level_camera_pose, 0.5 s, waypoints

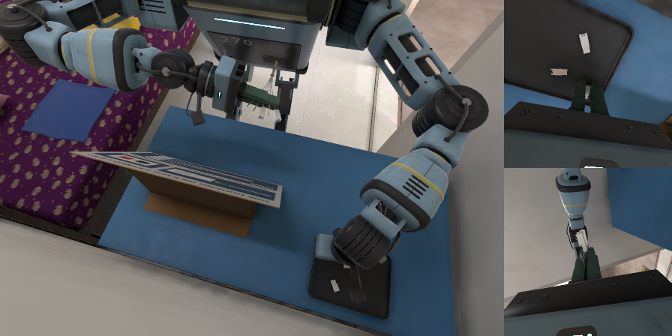R 43 419 351, 95 20 -25, -19 98 6, 1. L 194 675 80, 0 100 -1, -99 0 17, 10. Base. Camera 699, 0 90 43, 100 0 0
R511605338595520475481598506001 L549669270500600499401500517010 B500500500

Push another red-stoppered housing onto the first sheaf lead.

R511605338595520475481598506000 L545640273500600499402500518000
